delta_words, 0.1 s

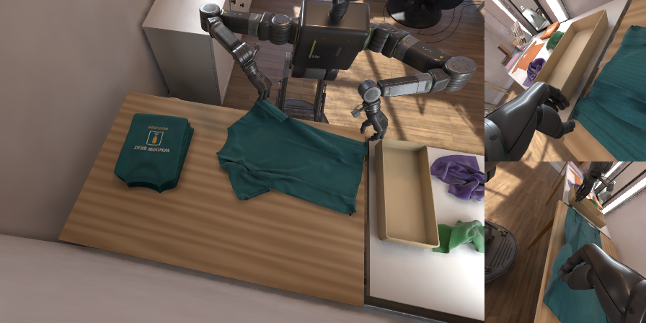R 83 951 759, -4 100 -7, 87 0 -50, 0, tips 14 44 124, 22 49 125, 8 53 128, -13 47 122, -28 49 109. L 550 977 557, 0 100 0, -71 0 70, 30, tips 15 -24 125, 21 -69 126, 4 -70 125, -12 -70 122, -27 -71 110. Base. Camera 1070, -1 92 40, 100 1 0

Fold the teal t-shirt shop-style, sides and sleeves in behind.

R left 7 away 1 tipaway 0t506535480i497479489m497486492r500500500l500500500 L left 3 down 1 near 2 ccw 5 open 1t500499500i500500500m500500500r500500500l500500500 B500500500
